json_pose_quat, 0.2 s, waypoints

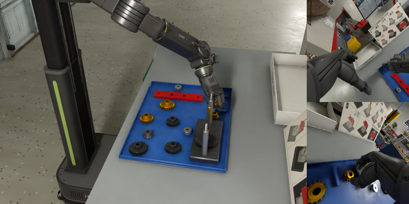R 609 -280 60, 2 -3 -100, 64 -77 4, 32, tips 12 17 104, 20 61 105, 5 62 106, -8 34 56, -18 33 50. L 500 -102 486, 0 0 -100, -100 0 0, 81, tips 13 10 103, 18 -89 104, 3 -90 105, -11 -90 102, -24 -88 86. Base. Camera 644 -1302 797, -20 79 -58, 98 22 -4
{"right": {"position": [0.609, -0.280, 0.060], "rotation": [0.018, 0.940, 0.340, 0.003], "gripper": 0.032, "thumb": [0.012, 0.017, 0.104], "index": [0.020, 0.061, 0.105], "middle": [0.005, 0.062, 0.106], "ring": [-0.008, 0.034, 0.056], "little": [-0.018, 0.033, 0.050]}, "left": {"position": [0.500, -0.102, 0.486], "rotation": [0.000, 0.707, -0.707, -0.001], "gripper": 0.081, "thumb": [0.013, 0.010, 0.103], "index": [0.018, -0.089, 0.104], "middle": [0.003, -0.090, 0.105], "ring": [-0.011, -0.090, 0.102], "little": [-0.024, -0.088, 0.086]}, "base": [0.000, 0.000, 0.000]}

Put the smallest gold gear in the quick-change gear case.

{"right": {"position": [0.609, -0.281, 0.057], "rotation": [0.019, 0.941, 0.339, 0.005], "thumb": [0.012, 0.016, 0.104], "index": [0.020, 0.062, 0.105]}}
